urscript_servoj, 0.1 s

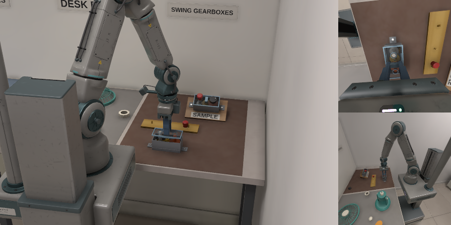R joints 24 23 -13 135 14 22 43, 344 -206 80, 1 -1 -100, 100 -4 1, 23. Torso joints 526. Base. Camera -931 -413 856, 87 14 -48, 16 -99 0
servoj([0.4203, 0.4035, -0.2324, 2.3584, 0.2459, 0.3872, 0.7535])
rq_move(203)
set_torso([0.526])
set_base([0.000, 0.000, 0.0000])

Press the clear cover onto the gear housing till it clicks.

servoj([0.4339, 0.4255, -0.2190, 2.3586, 0.2591, 0.3641, 0.7404])
rq_move(254)
set_base([0.000, 0.000, -0.0004])
